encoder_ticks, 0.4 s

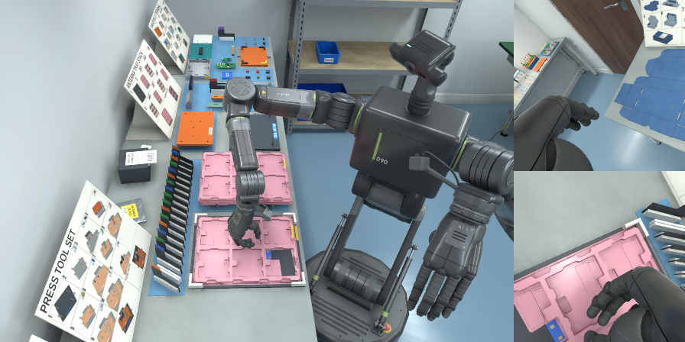R joints 110 58 -122 106 88 -67 75, 432 -284 100, -42 27 -87, 78 -39 -50, 12, tips 15 33 124, 24 60 125, 6 60 125, -10 41 65, -22 39 59. L joints 109 18 -52 57 56 -104 28, 606 166 487, 0 0 -100, -100 0 0, 96, tips 15 12 123, 21 -106 124, 4 -106 125, -13 -107 122, -28 -104 102. Torso joints 293. Base. Camera 1109 106 1095, -64 -37 -67, -53 85 4
3299,2711,660,3249,3048,1289,2896,12,15,33,124,24,60,125,6,60,125,-10,41,65,-22,39,59,3290,2250,1457,2695,2683,869,2370,96,15,12,123,21,-106,124,4,-106,125,-13,-107,122,-28,-104,102,293,0,0,2048

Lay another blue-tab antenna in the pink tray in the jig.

3323,2758,660,3123,3018,1367,2621,12,15,33,125,24,61,125,6,60,125,-10,41,66,-22,39,59,3292,2248,1457,2691,2683,869,2368,96,15,12,123,21,-106,124,4,-106,125,-13,-107,122,-28,-104,102,292,0,0,2048
